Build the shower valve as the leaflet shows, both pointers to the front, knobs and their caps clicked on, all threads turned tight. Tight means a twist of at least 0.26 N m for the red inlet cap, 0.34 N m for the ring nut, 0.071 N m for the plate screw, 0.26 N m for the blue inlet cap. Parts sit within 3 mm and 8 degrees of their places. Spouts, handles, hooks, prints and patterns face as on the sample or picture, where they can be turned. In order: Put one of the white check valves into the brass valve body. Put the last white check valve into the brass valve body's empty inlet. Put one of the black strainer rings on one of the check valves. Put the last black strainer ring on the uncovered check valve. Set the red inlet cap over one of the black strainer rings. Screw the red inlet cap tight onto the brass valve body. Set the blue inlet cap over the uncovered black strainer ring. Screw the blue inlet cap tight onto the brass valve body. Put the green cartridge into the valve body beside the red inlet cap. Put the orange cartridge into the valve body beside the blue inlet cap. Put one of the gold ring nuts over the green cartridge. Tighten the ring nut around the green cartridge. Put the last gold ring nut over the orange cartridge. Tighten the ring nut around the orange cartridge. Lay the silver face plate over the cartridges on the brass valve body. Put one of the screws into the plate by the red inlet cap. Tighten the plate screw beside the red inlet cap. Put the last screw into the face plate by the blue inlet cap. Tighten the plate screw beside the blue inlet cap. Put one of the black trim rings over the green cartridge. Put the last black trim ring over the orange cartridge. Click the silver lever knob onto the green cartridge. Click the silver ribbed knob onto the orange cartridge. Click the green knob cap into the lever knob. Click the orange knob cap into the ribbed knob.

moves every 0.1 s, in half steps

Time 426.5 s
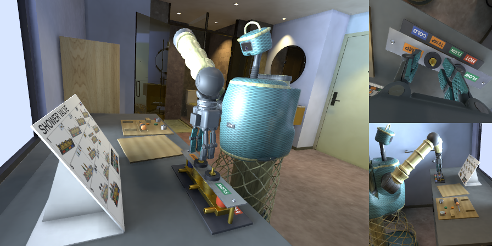C514 R517553394500600499550499414053e495454503

R476442569500484500500e470464575
R468456600500480500500e458464596
R464480618502480499500e449472607
R460504624502480499500e447484610
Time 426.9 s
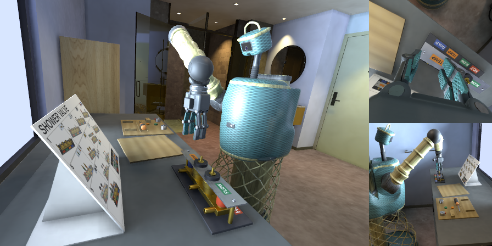C514 R511546413500600498561498421053e487446523

R458516625502480499500e448492612
R458516625502480499500e450498613
R459516626503478501500e453502614
R459516626503478501500e457506618
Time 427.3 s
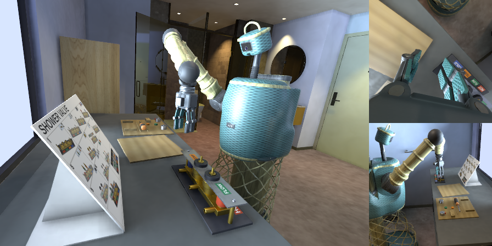C514 R501550444500600498574499433053e476445549

R461518626502480499500e461514621
R459518626502480499500e464520624
R459516626502480499500e469526628
R458516625503480501500e474532630
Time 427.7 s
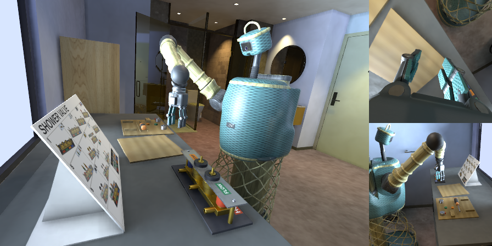C514 R492553472501600498583498445053e467449577

R460518624503478501500e479540635
R460518624502480499500e485546638
R459518626502480499500e494554643
R459516626503480501500e501564644
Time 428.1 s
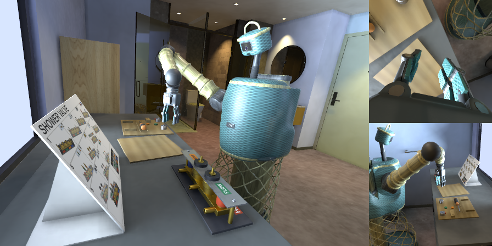C514 R484557496501600498590498457053e464460608

R460516624503480501500e507576643
R462516618503480501497e514584640
R463520611503480501500e519592631
R466524603503480501500e522598618
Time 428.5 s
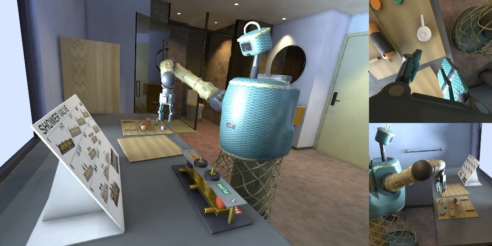C514 R474561525501600498596498473050e467479640

R472528585503480501500e520592597
R479530566503480501500
R486528540503482501500
R493524519503486501500
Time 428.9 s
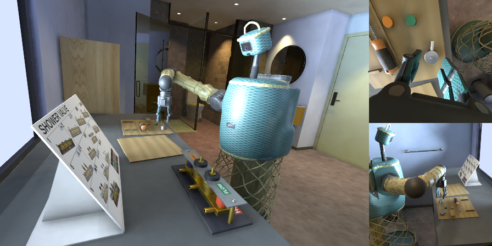C514 R470568537501600498599499487050e471497657

R499514507503492501500
hold
R500500500
hold
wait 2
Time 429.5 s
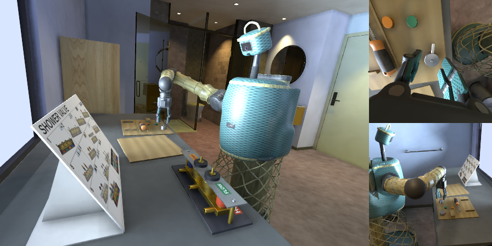C514 R470569538501600499599499489050e471498658

hold
R501498497
hold
hold
hold
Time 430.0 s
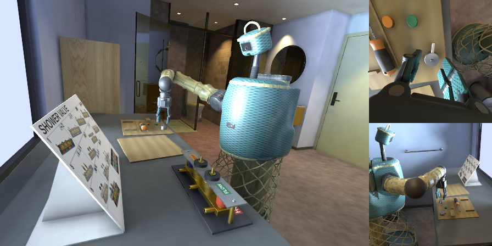C514 R470569538501600499599499489050e470498657

R504508498
R506516499
R506526499
R502532499
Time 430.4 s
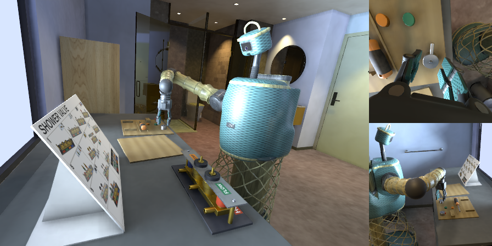C514 R471573538501600499599499489050e470498657

R500530500
R502522499
R502514499
hold
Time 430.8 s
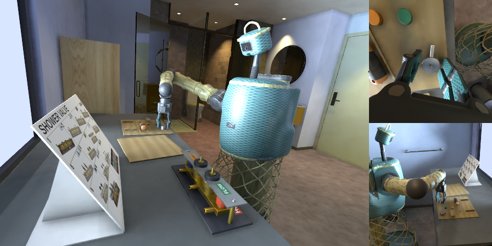C514 R471578538501600499599499489050e469499656

R500502500
R500500500500500500478
hold
hold
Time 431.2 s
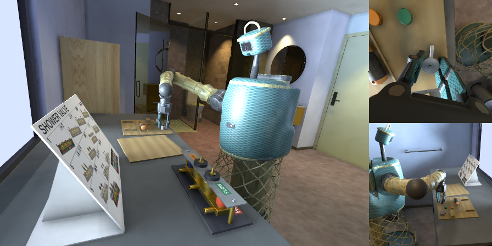C514 R471578538501600499599499489037e469499656

hold
hold
hold
R504486489
R508472476500502500500
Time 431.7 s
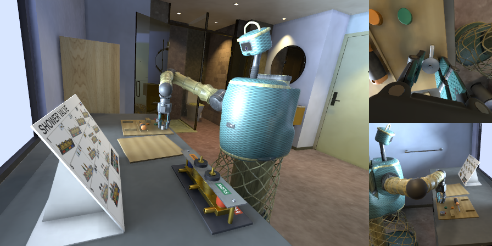C514 R471578537501600499599499489036e469498655

R516466455501506502500e484444452
R523466433500512500500
R529472413500518500500
R533474399500522500500e476406376
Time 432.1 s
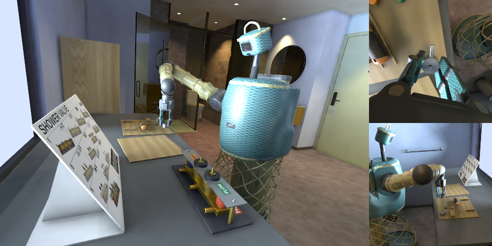C514 R476570523500600499598500481036e464481638

R538478390499524498500e478416368
R538480386497526499500e485424363
R538480382497526499500e492432359
R539480379497526499500e501440360
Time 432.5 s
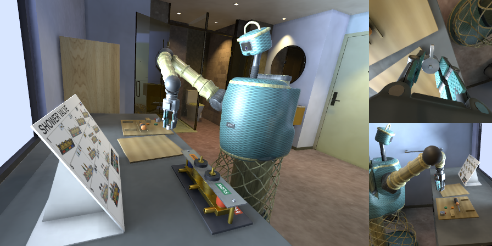C514 R484565498500600500593500462036e461463607

R541480378498526501500e510448360
R541480378498526501500e516456363
R540480376499526498500e520462368
R540480376499526498500e525468372
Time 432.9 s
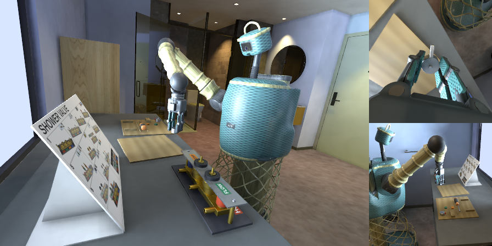C514 R493560471500600500584500445036e465453576

R540478376497526499500e532474378
R540478376498528501500e536478382
R539480379498528501500e540484385
R538480377498526501500e543488388
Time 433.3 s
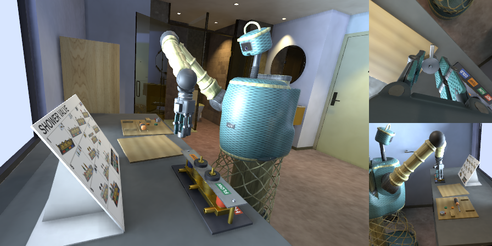C514 R501556448500600500572500431036e473448549

R538480377498526501500e547494391
R540478376498526501500e551500393
R540478376498526501500e553504399
R538478377498526501500e558508399
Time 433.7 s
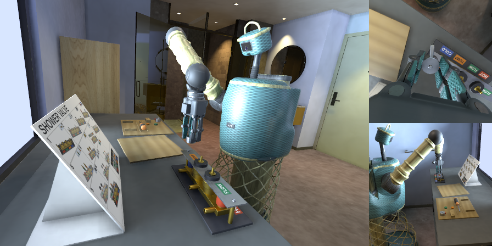C514 R510552421500600500558500418036e484448524

R538480377498526501500e559514401
R538480377498526501500e561520401
R536484382498528501500e562524408
R535488390496528502500e561528415
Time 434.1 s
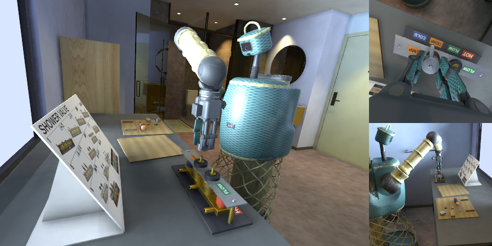C514 R520547391501600501538500407036e498452502

R528496406496526502500
R520504426498526501500
R513512449497524499500
R507518472498518501500
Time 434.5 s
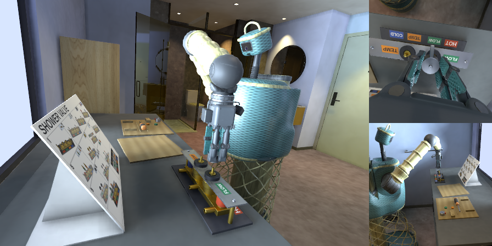C514 R525548374501600500519500402036e509458488

R500514491498510501500
hold
hold
hold
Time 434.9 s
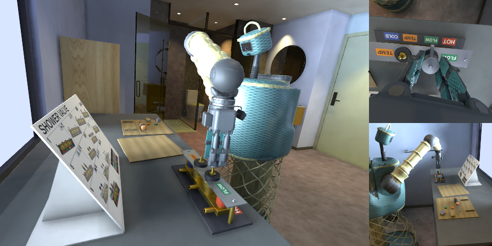C514 R525550373500600499515499401036e510459487

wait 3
R498500501500502500500
hold
R500500500500500500500
hold
hold
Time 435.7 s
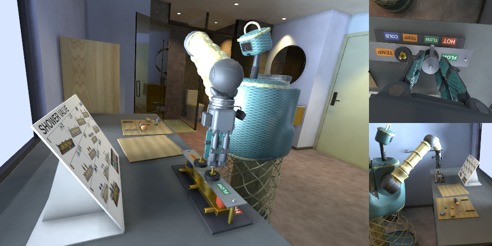C514 R525550373500600499514499401036e510459487

R501504502500498500500
R501510502
R500516500
R502520499e492510497
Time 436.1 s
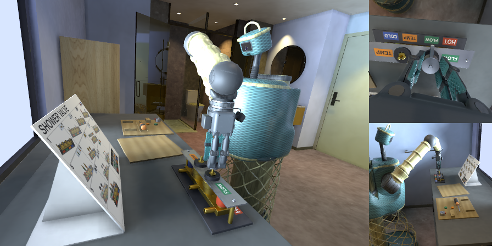C514 R525551373500600499515499401036e510460487

R502520499
R501520502
R501516502
R500510500
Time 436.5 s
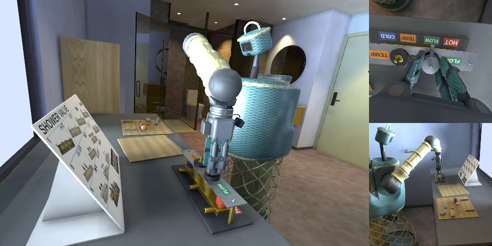C514 R525556373500600499515499401036e509461486

R500504500
hold
hold
R500512500
R500520500
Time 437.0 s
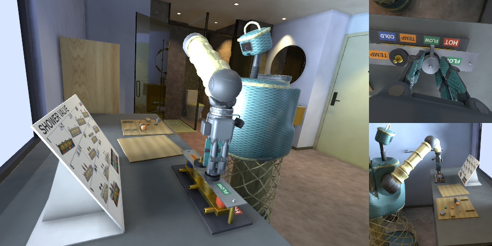C514 R525556373500600499515499401036e509461486

R500526500
R500530500
hold
hold
R502518499
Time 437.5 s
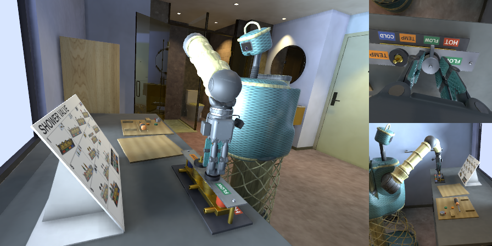C514 R525557373500600498515498401036e509461486

R502510499
R500504500
R500500500500500500510
hold
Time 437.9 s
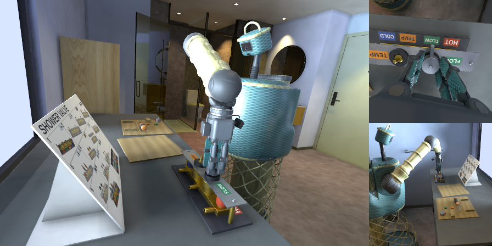C514 R525557373500600498515498401037e509461486

hold
hold
hold
hold
R499482503e494496505
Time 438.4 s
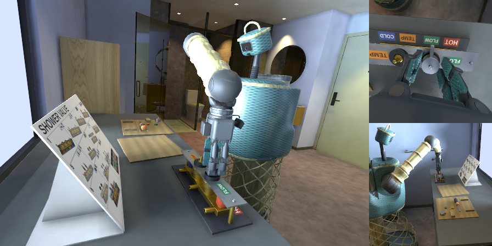C514 R525556373500600499515499401046e509461486

R497464508500498500500
R493450526500490500500
R486446549500478500500
R474456579500468500500e452462575
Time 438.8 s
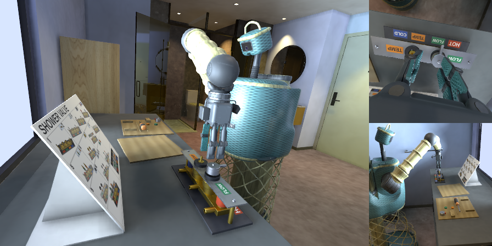C514 R523546381500600498527498404046e506455493

R466476603502462499500e434466592
R461494617502458499500e428472599
R461506621502456499500e428480604
R462510623502456499500e429488606
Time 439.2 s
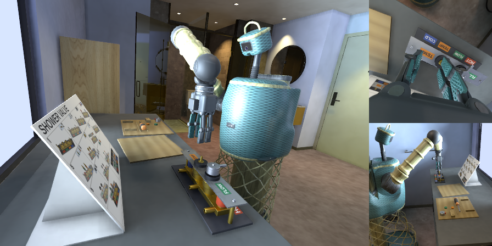C514 R515545403500600498552498415046e491448514

R459510622502458499500e432496606
R459512622502458499500e434502607
R461512621502458499500e438508610
R461512621502458499500e443512612
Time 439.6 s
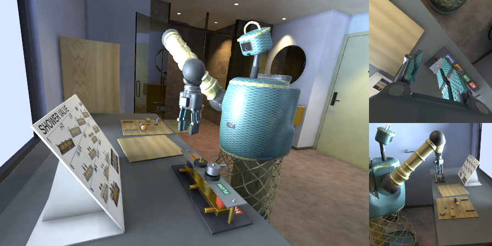C514 R505547433501600498579498439046e476448539

R461512621503456501500e447518615
R459512622503456501500e449524620
R461512621502458499500e454530625
R461512621502458499500e459534626
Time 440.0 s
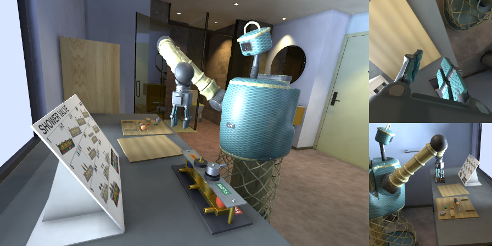C514 R497550459501600498594498467046e465453565

R459512622503458501500e465540630
R461512621503458501500e471546634
R461514621502456499500e480552634
R461514621502456499500e487558638
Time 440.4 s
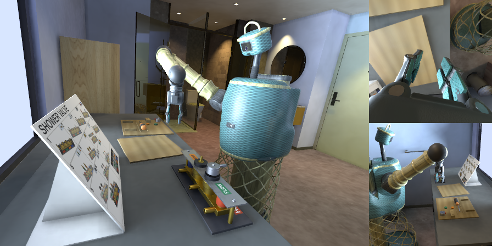C514 R488553486501600498600499500046e458463595

R461512621503458501500e496566638
R460512619503458501500e504572640
R460512619501458502500e514580640
R461512617501458502500e522586636
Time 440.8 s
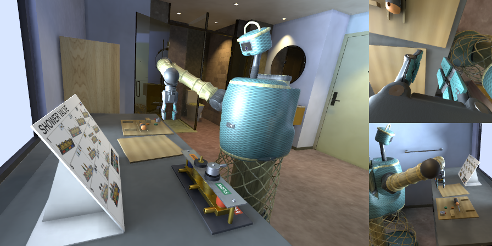C514 R479556513501600497595500531046e459480627

R463512616503460501500e530594630
R462512614503460501500e539600621
R462510610503460501500e543606612
R464510609503462501500
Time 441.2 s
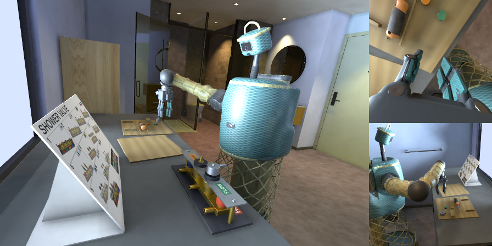C514 R471558538501600497581501558046e467503656

R464512609503462501500
R463510611503460501500
R463510611503460501500
R462514610503460501504
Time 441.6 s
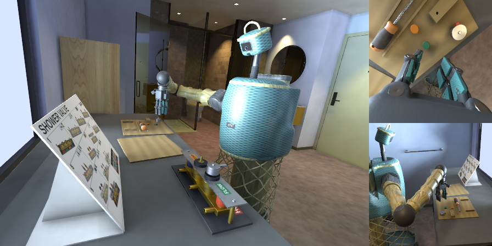C514 R464561559501600497563502577046e481531676

R465518606503458501500
R469522593503458501500
R475526572503458501500e553564528
R481526552505462502500e539532521
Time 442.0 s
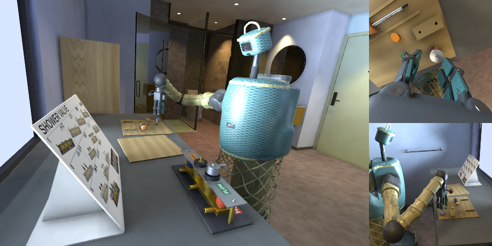C514 R457567581501600497532502595050e495553685

R490524529505468502500e524516513
R495518513503478501500e514510506
R500508504500490500500
hold
